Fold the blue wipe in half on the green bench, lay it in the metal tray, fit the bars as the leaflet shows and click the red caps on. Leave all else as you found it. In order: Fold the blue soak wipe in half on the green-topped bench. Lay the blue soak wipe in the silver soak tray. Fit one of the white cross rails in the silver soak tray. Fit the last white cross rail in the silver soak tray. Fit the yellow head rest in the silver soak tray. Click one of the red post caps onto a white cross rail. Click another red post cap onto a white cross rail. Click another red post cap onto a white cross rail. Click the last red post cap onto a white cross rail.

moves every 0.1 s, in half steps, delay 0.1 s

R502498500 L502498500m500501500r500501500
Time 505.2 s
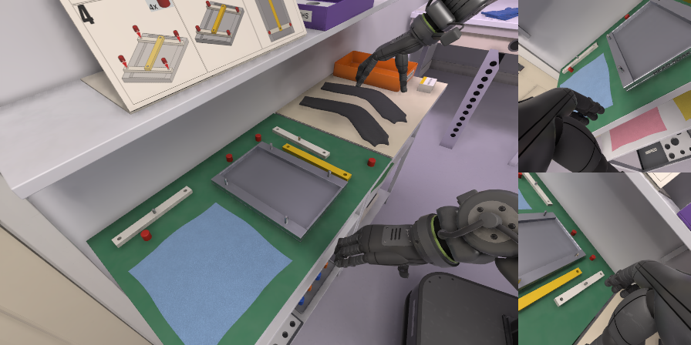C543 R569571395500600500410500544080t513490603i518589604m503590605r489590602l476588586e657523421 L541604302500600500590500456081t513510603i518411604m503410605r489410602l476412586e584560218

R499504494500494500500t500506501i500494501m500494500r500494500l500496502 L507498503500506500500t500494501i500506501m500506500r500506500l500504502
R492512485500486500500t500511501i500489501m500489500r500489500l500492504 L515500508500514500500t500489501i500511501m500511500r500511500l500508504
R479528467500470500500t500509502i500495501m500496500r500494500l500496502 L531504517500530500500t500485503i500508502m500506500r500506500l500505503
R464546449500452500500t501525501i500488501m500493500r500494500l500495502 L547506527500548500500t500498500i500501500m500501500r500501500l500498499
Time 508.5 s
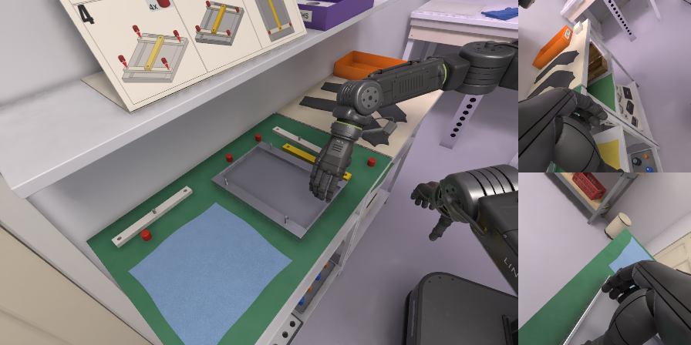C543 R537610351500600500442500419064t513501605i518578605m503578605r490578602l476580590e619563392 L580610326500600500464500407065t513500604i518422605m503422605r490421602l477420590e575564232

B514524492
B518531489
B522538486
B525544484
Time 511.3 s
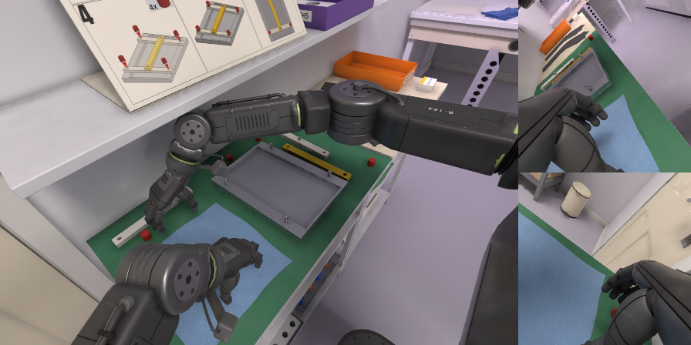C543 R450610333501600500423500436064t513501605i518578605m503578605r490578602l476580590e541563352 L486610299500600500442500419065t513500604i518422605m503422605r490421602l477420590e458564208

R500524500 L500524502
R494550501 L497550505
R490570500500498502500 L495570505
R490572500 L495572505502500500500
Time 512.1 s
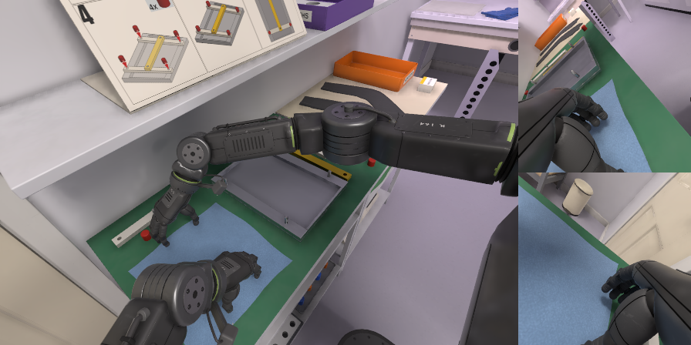C543 R448624333500600500424500435064t513501605i518578605m503578605r490578602l476580590e538571347 L485624300500600501442501419065t513500604i518422605m503422605r490421602l477420590e458570210

R502516500 L502516502
R502512500 L502514500
R504508499
hold
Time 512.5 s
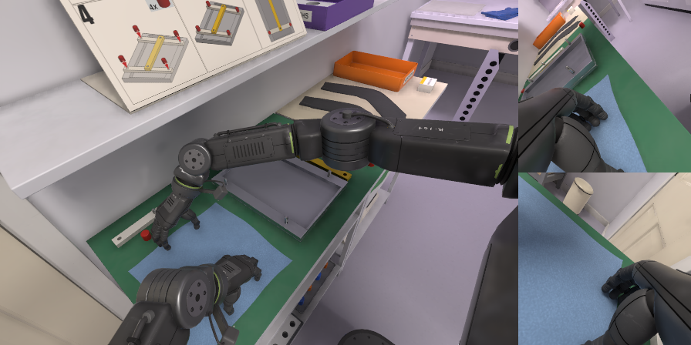C543 R448627333499600500424499435065t513500605i518578605m503578605r490578602l476580590e538573346 L485627300500600501442501419065t513500604i518422605m503422605r490421602l477420590e458571210

hold
Rt500502500i500496500m500497500r500498500l501492502 Lt500496501i500502500m500503501r500503500l500502501
Rt500508500i500491500m500491500r500492500l501486502 Lt500490500i500508500m500509500r500508500l500508502
Rt500512500i500487500m500488500r500488500l500484501 L502504500t500487500i500511500m500512500r500512500l500511502
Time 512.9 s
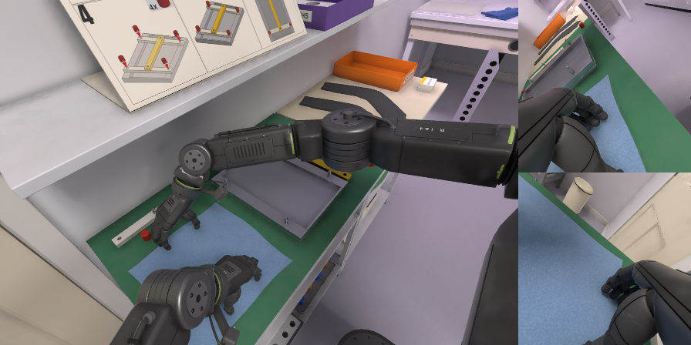C543 R448627333499600500424499435063t512500604i518576605m503578605r490577602l477576591e537573346 L485627300500600501442501419065t512500604i518423605m503422605r490423602l477421590e458571210

R504504501i500487500r500488500l500488500 Li500511500m500509500r500512500l500511501
Rt500512500i500488500m500502500r500488500l500496500 L502504500t501501500i500511500m500498500r500512500l500511500
Rt500506500i500498500m500499500r500497500l500503500 L502502500i500511500r500505500l500504500
R502504500t501515499i500494499m500497500r500498500l500503500 Lt501498500i500500499m500501500r500499500l500499500
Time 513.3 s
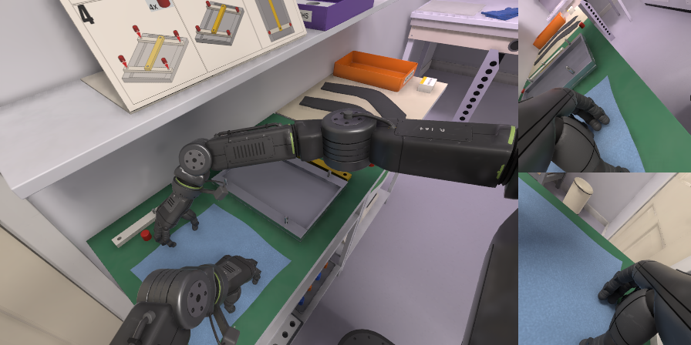C543 R448627333499600500424499435049t512507605i518565606m503572605r490563602l477562592e537573346 L485627300500600501442501419054t512496604i518430606m503427605r490437602l477436592e458571210

Rt501521497i500490498m501492499l500501500 Lt501489500i500503500m500506500
Rt501523497i499488498m501492499r500499500 Lt501480498i500507499m500509499
Rt501522496i500490498m500492499r500496500l500496500 L502504500t502475497i500510499m500509499
R504502499t501516496i500492498m500492499r500494500l500494500 Lt502477496i500511498m500508499r500502500l500502500
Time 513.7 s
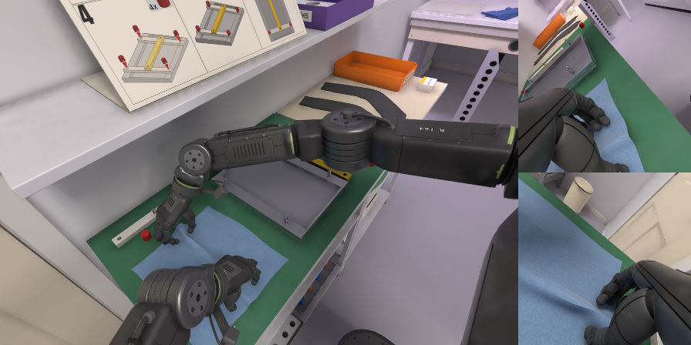C543 R448627333499600500424500435025t513523603i517555604m504566604r490562602l477564592e537573346 L485627300500600501442501419043t512488604i518434605m503432605r490435602l477433592e458571210

Rt501510497i500492499m500491500r500492500l500492500 Lt501482496i500512498m500509499r500506500l500506500
Rt500506498m500491499r500493500l500493500 Lt500490497i500513498m500509499r500508500l500508500
Rt500503500i500496500m500493500r500495500l500494500 L502502498t500493499i500512499m500508500r500507500l500507500
Rt499499501i500498500r500496500l500496500 Li500510499m500506500r500506500l500506500
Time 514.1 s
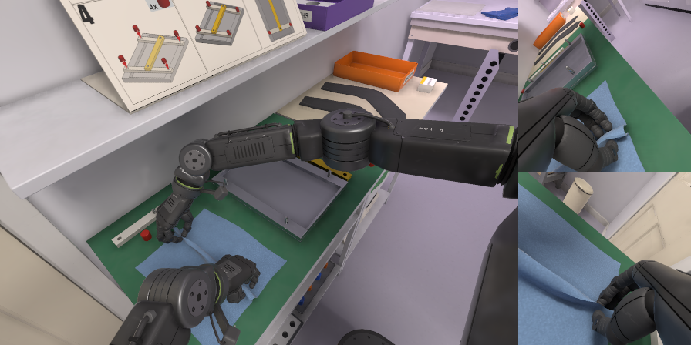C543 R448627333499600500424499435005t514535600i517547603m503558604r490554602l477556592e538573346 L485627300501600501442501419012t514467600i518443604m503442603r490441602l477440592e458572210

Rt499496502i500499501r500496500l500496500 Lt500496500i500509499m500505500r500506500l500505500
Rt499494502i500500501r500496500l500497500 Lt500500501i500506499r500506500l500505500
R504500499t500498501i500499500m500497500l500497500 Lt500502501r500505500l500505500
R504496499t500502500i500498500m500496500r500498500 L502498498i499504499m500502500r500504500l500504500
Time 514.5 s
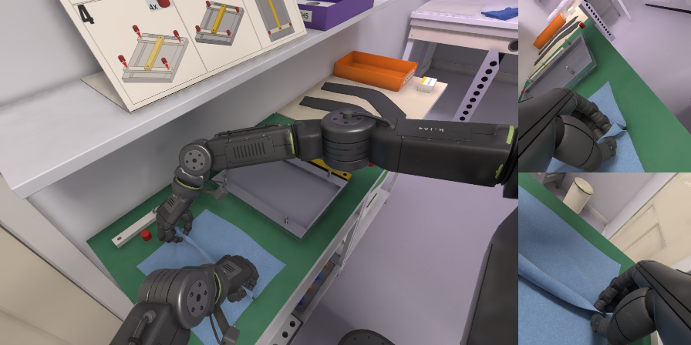C543 R448627333499600500424499435008t513531602i517547604m503556604r490549602l477551592e538573346 L485627300501600501442501419004t514464600i518448604m503448604r490448602l477446592e458572210

R504492499 L502496498t500501501l500503500
Rt500504500i500498500r500498500l500499500 L502494498i500504500
Rt500504499i500497499m500497500r500498500l500498500 Lt500499500i500503500m500502500r500501500l500502500
Ri500497499r500497500l500497500 Lt500498500i500503500r500502500
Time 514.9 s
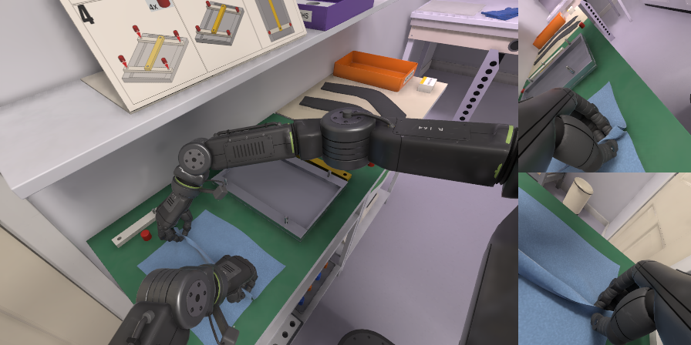C543 R448627333499600500424499435003t513533602i518545604m503552604r490547603l476549592e538573347 L485627300500600501442501419003t514466602i517451604m503449604r490451602l477450592e458571210

Rt500504499i500496499m500497500 Lt500497499i500503499m500502500l500502500
Li500503499r500502500
R504494501i499495499r500498500l501498500 L502494502t500497499i500504499m500502500r500502500l500502500
R504482499t500505499m500498500 L502484502
R504470499 L502472500
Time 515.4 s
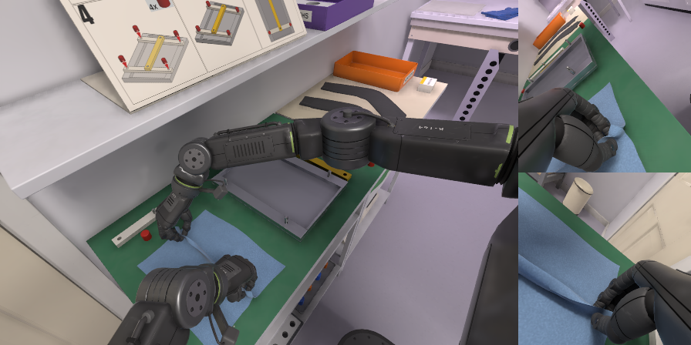C543 R448626333499600500424499435001t513533602i518545604m503549604r490545603l477546592e538573347 L485626300500600501442501419001t514465602i517452604m503451604r490454602l477452592e458571210

R504464499t501506498i500494498r500498500l500498500 L504466499t500497499m500501500r500501500l500501500
R504468499t501507498i500493498m500498500 L504468499
R504478499
Rr500499499l500499500 L502490500r500501500
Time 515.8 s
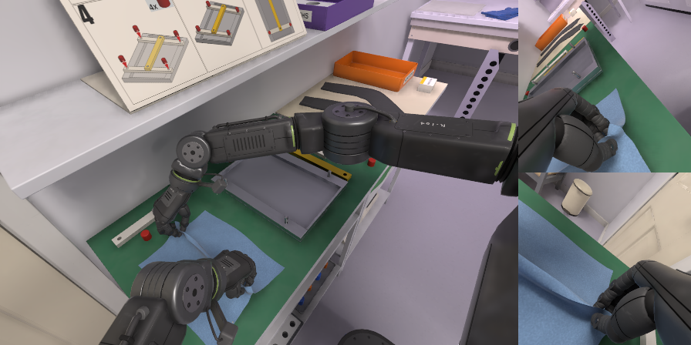C543 R448622333499600500424499435000t513533603i518545605m503547604r489542603l477544592e538570348 L485622300500600501442501419000t514465602i517453604m503453604r490455602l477453592e458569210

Ri499493498m500499500r500498499l500499500 Lt500496499i500504499m500501500
Rt501508497l500498500 L502498500l500501500
Ri500492497r500499500
Rt501509497i500492497m500499499 Lt500496499m500501500r500501500
R502494500498500502500 L502494498502500500500l500501500
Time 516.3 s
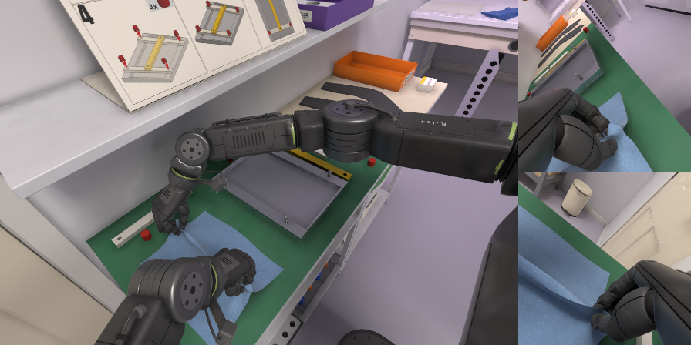C543 R448620333499600500424499435000t513533603i518544606m503546604r489540602l477542592e538570348 L485621300500600501442501419000t513465602i518453604m503453604r490456602l477454592e458569210

R499486496495500507500m500499500 L497486494504500497500i500505499m500502500
R497470492488500514500 L492470489505500495500t500495499
R492450485481500523500r500499500 L485450480509500493500r500501500l500501500
R487432482474500530500 L478432475513500492500i499505498r500502500
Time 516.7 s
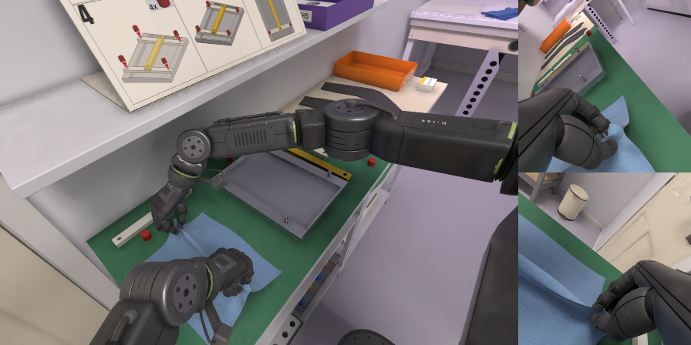C543 R447618332495600496424493435000t513533603i518544606m503545604r489540602l477542592e539570349 L484618299502600503442504419000t513465603i518453605m503454604r489456603l476455592e458569208

R483422478469500535500 L473420470515498490500t500494498i499506498m501502499l500502500
R482418476465500538500e521514521 L471416466516498487500
R480416477464500540500 L471414466516500487500t501494498
R482420476468500539500 L473418468516500487500
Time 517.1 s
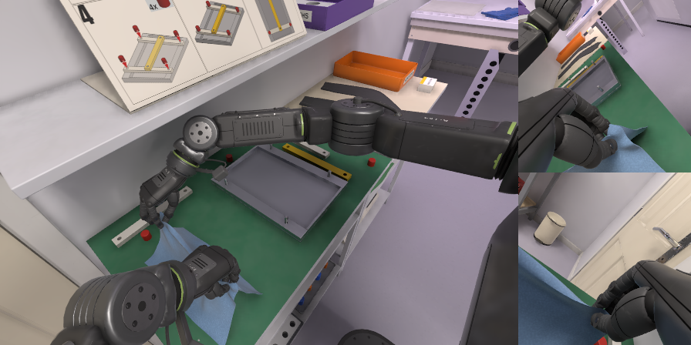C543 R443605328476595480428468438000t513533603i518544606m503545604r489539602l477542592e543571354 L480605294508599511443514419000t513464603i517453605m504454604r489458603l476457592e461566199

R485430482471500535500l500499500 L478430473515500490500
R492452489479500523500 L487452484
R504480501490500512500 L502480500
R519510515500500498500 L517508516498500500500
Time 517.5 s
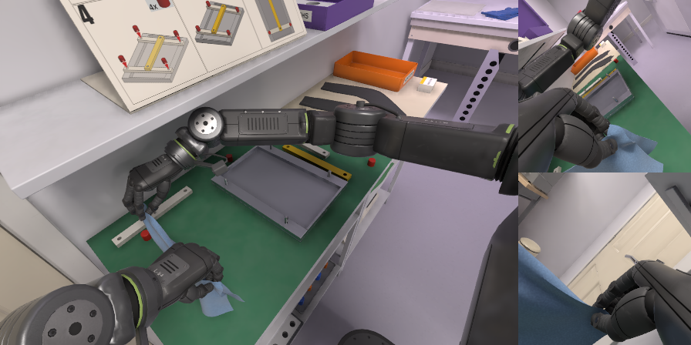C543 R440594325460585466435448445000t513533603i518544606m503545604r489539602l477541592e545574355 L476594290513597519444523421000t513464603i518453605m504454604r489458603l476457592e464563192

R531532530510500488500 L531532532494500503500e485504533
R538546539515500481500 L541548540491500505500e481508545
R543550542519500479500 L547554545491500507500e479506558
R543554544519500477500 L548556547491500507500e479512560
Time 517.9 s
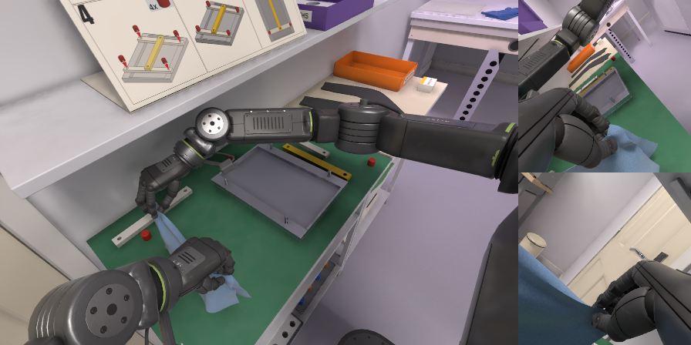C543 R444600330466589471432455442000t513534603i518544606m503545604r489539602l477541592e547575358 L480600295512598516443519420000t513464603i518453605m504454604r489458603l476457592e462564196

R545554544521500477500 L548556547491500509500
R545556544521500477500 L548556547489500510500
R545556544521500477500 L550556547489500510500
R545556544521500477500 L550558549491500507500
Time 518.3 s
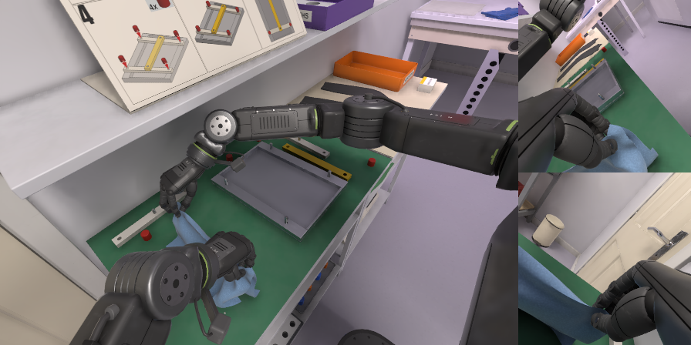C543 R452609337478596481427471438000t513534603i518544606m503545604r489539602l477541592e551574362 L488609303507599510442512419000t513464603i518453605m504454604r489458603l476457592e458566207

R545556544519500477500e510490511 L550558549491500507500
R543554544519500477500 L548556547491500507500m500502500
R543554542519500477500 L547556545491500507500
R538546537517500479500 L543550540493500507500i500507498
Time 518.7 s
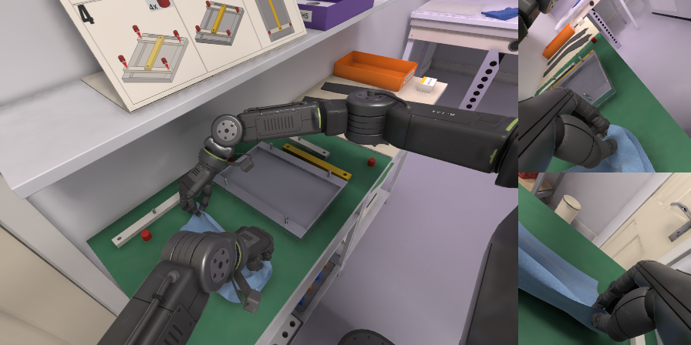C543 R459619345490599492424487436000t513534603i518544606m503545604r489539602l477541592e553573364 L495619311503600504442505419000t513464603i518453605m504454605r489458603l476457592e457569219

R531536530514500484500 L533538531495500505500t501493498m500503499r500501500
R521524519510500488500 L523524521497500505500
R512512510 L514512510i499507497l500501500
Lm500503499r500501499
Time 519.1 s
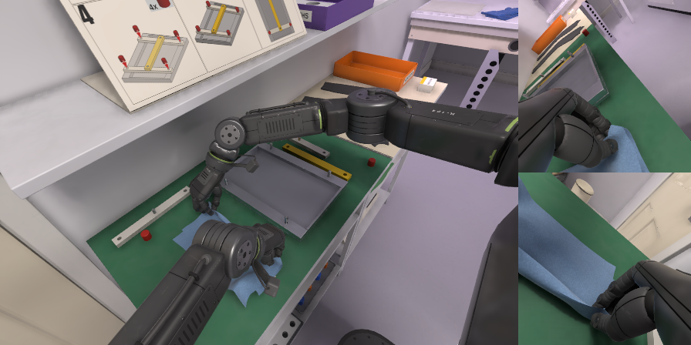C543 R464625350499600499424499435000t513534603i518544606m503545604r489539602l477541592e554573365 L500625316501600500442501419000t513465603i518453606m504455605r489459603l476457592e457572229

Ri499491497 Lt500492497i499508497
R502498500
Rt501509497m500499500 Lr500501500
Lt501492497
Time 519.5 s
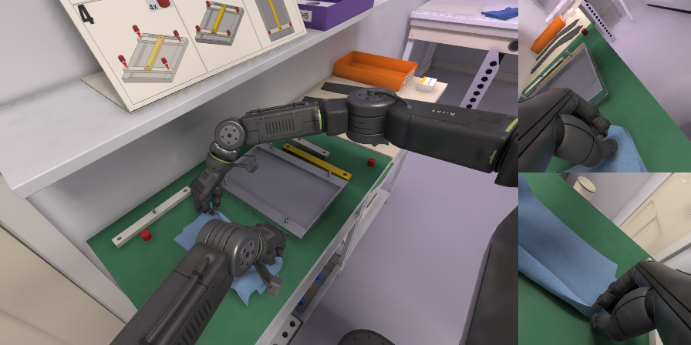C543 R464626350500600500424500435000t513533604i518544606m503544604r489539602l477541592e554572364 L500625316500600500442501419000t513465603i518453606m504455605r489460602l476458592e457573230

Rt501504498i499497498m500503500r499505501l499505501 Lt500498499i500503499m500498500r500496501l499496500
Rt500493500i500509500m500511501r499513501l498515501 Lt500509501i500493500m500489500r499486501l499487501
Rt500484501i500519501m500515501r500522501l499521500 Lt500518501i500485500m500484500r499476501l500480500
Rt500482502i500519500m500515501r500516500l500516500 Lt500519501i500484500m500485500r500482500l501484500
Rt500488501i500512499r501509499 Lr501490499
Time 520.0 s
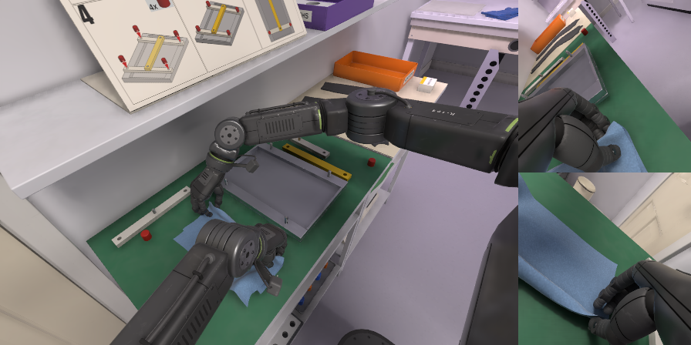C543 R464626350500600500424500435018t513525604i518556606m503556605r489555603l475557593e554572364 L500626316500600500442501419019t513475604i518444606m503444605r488443603l476443593e457573230

Rr501505499l502506499 Lt500505500i500496500r501497499l501495499
hold
Rl501503499
Rr500501500
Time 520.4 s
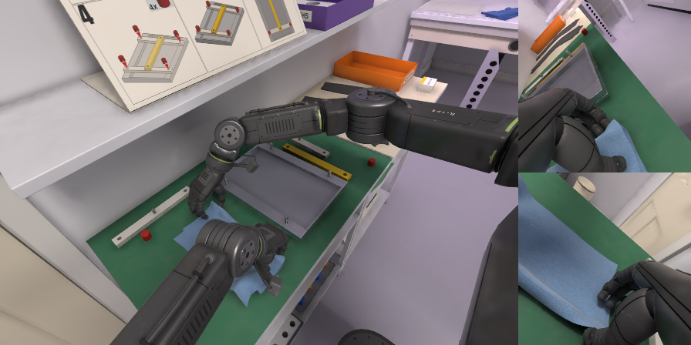C543 R464626350500600500424500435034t513516605i518563605m503563605r490562602l477564592e554572364 L500625316500600500442501419034t513484604i518437606m503438605r489437602l477436592e457573230

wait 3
R502496500 L502496500
R502492500 L502494500
R502482500 L502484500
R502472498 L502474500
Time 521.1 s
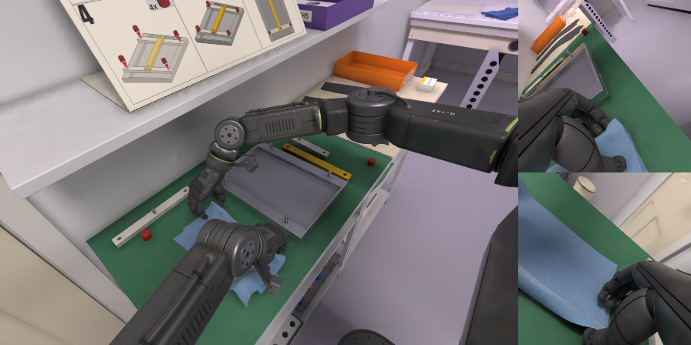C543 R464625350500600500424500435034t513516605i518563605m503563605r490563602l477565592e554572364 L500625316500600500442501419034t513484604i518437606m503438605r489437602l477436592e457573230

R502470498 L502470500
R504472497 L502474500e499484504
R504482499 L502482500e499486504
hold
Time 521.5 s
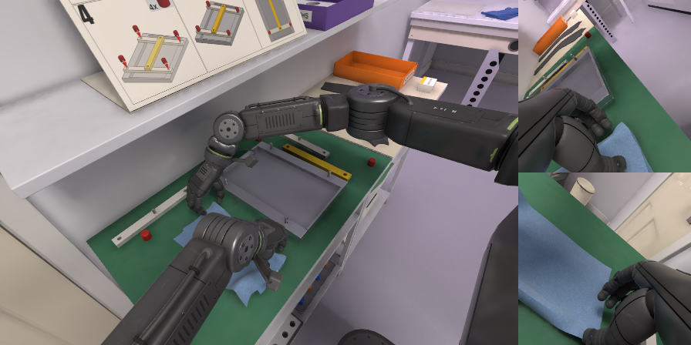C543 R464621350500600500424500435034t513516605i518563605m503563605r490563602l477565592e554570365 L500621316500600501442501419034t513484604i518437606m503438605r489437602l477436592e457571230

hold
hold
hold
hold
R509512507 L509514507
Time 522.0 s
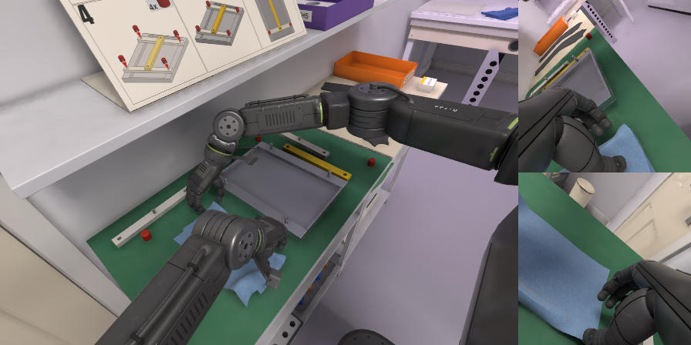C543 R464620350500600500424500435034t513516605i518563605m503563605r490563602l477565592e554570365 L500620316500600500442500419034t513484604i518437606m503438605r489437602l477436592e456569230

R516528512500500502500 L514530512498500500500
R516536514 L516536514
R511532508 L512532510
R507522505 L507524503
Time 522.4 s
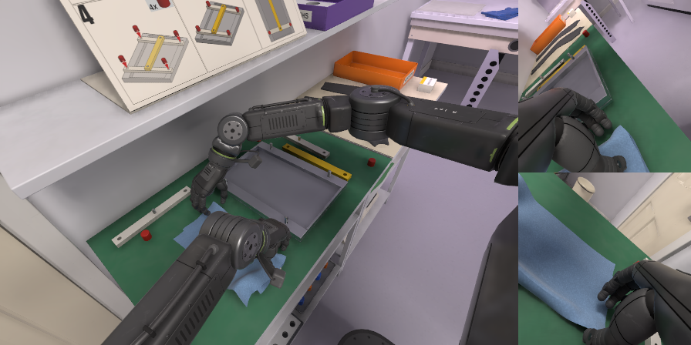C543 R466624352500600500424500435034t513516605i518563605m503563605r490563602l477565592e556572366 L502624318500600500442500419034t513484604i518437606m503438605r489437602l477436592e457571233

R504516499 L502516500
L502510498
R502504500
Lt499501500
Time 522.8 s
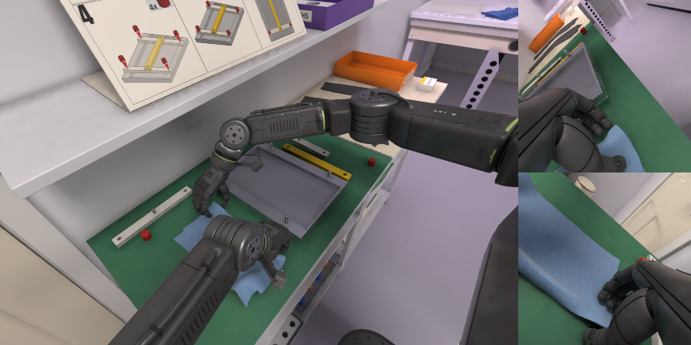C543 R466627352499600500424499435034t513516605i518563605m503562605r490563602l477565592e556574366 L502627318500600500442500419033t513484604i518437606m503438605r489437602l477436592e457573234

hold
hold
Rt500505500i500496500m500496500r500495500l500495500 Lt500496500i500506500m500505500r500505500l500505500
hold
Rt500505500m500496500r500495500l500495500 Lm500505500r500505500l500505500
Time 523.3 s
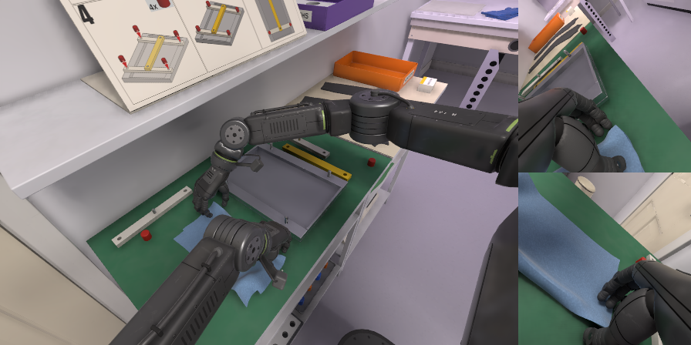C543 R466627353499600500424499435031t513518605i518561605m503561605r490561602l477563592e556574366 L502627318500600500442500419032t513483604i518438606m503440605r489439602l477438592e457573234

Rt500504500i500496500m500496500r500496500l500495500 L502504498t500496500i500507499m500504500r500504500l500504500
Rt500503500i500496500m500496500 Lt500496500r500503500
Ri500496500m500496500 L502502498t500496500
R502504500t500504499i499499500m500500501r500497500l500497500 Lt500495500i500503500
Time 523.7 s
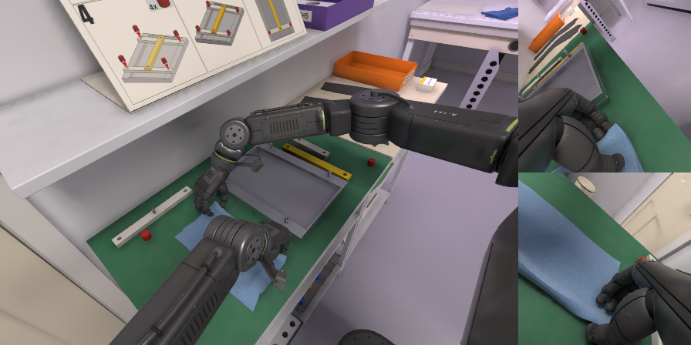C543 R466627353499600500424499435023t513522605i518557605m503557605r490556602l477557592e556574366 L502627318500600500442500419024t512481604i518444605m503445605r489444602l477443592e457573234

Rt501513497i499495499m500498500r500497500 Lt500498500i500501500r500503500l500503500
Rt501520494i499491498m500496499r500497500 Lt501491498i500504499m500503499r500506500l500506500
R504502499t501519493i500490497m500495498r500498500l500498500 Lt501497500i500501500m500501500r500501500l500501500
Rt501512496m500495499r500497500l500497500 Lt501490498i500504499m500502499r500504500l500503500
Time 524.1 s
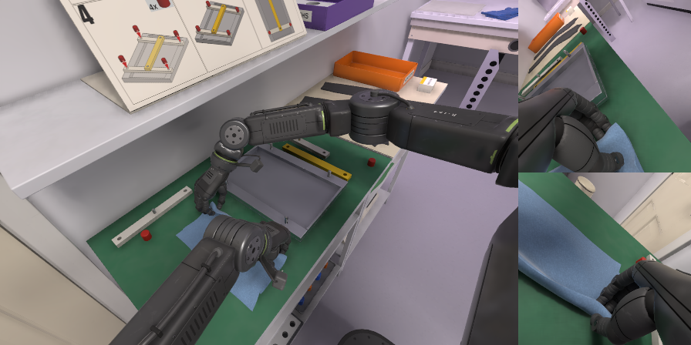C543 R466627352499600500424499435004t514536601i517551604m503555604r490553602l477554592e556574366 L502627318500600499442499419018t512478604i518447605m503446605r489448602l477447592e457573234

Rt500502500i500497500m500497500 L502502500t500500501i500498501m500499501r500496500l500496500
Rt500497501i500499500m500499500 Lt500495499i500502500m500501500r500501500l500501500
Rt500496502m500499501r500498500l500498500 Lt501490497i500505499m500503499r500503500l500503500
Rt500495502i500500501r500498500 Lt501489497m500504499r500506500l500506500
